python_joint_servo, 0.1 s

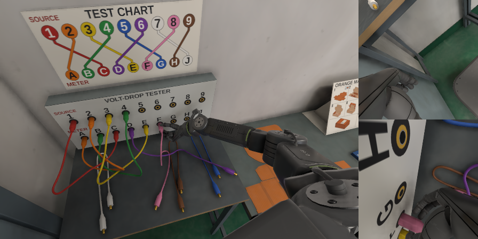R joints 38 43 -62 70 118 -26 112, 610 -184 975, 66 75 7, 1 9 -100, 30, tips 11 18 104, 20 61 105, 5 60 105, -8 34 50, -18 33 46. L joints -52 5 0 115 0 -46 0, 124 222 793, -34 7 -94, -94 4 34, 81, tips 13 10 103, 18 -89 104, 3 -90 105, -11 -90 102, -24 -88 86. Torso joints 903. Base. Head -26 47. Camera 123 -35 1573, 61 -30 -73, -43 -90 0
right.servo_j([0.664, 0.748, -1.079, 1.226, 2.057, -0.457, 1.947])
right.gripper.move(0.030)
right.move_thumb(0.011, 0.018, 0.104)
right.move_index(0.020, 0.061, 0.105)
right.move_middle(0.005, 0.060, 0.105)
right.move_ring(-0.008, 0.034, 0.050)
right.move_little(-0.018, 0.033, 0.046)
left.servo_j([-0.906, 0.084, -0.001, 2.000, 0.002, -0.796, 0.006])
left.gripper.move(0.081)
left.move_thumb(0.013, 0.010, 0.103)
left.move_index(0.018, -0.089, 0.104)
left.move_middle(0.003, -0.090, 0.105)
left.move_ring(-0.011, -0.090, 0.102)
left.move_little(-0.024, -0.088, 0.086)
torso.move(0.903)
base.move(0.000, 0.000, 0.000)
head.move(-0.449, 0.820)

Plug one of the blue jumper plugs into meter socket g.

right.servo_j([0.652, 0.761, -1.067, 1.233, 2.067, -0.464, 1.934])
right.gripper.move(0.029)
right.move_thumb(0.012, 0.018, 0.104)
right.move_index(0.019, 0.060, 0.105)
right.move_ring(-0.008, 0.034, 0.055)
right.move_little(-0.018, 0.033, 0.047)
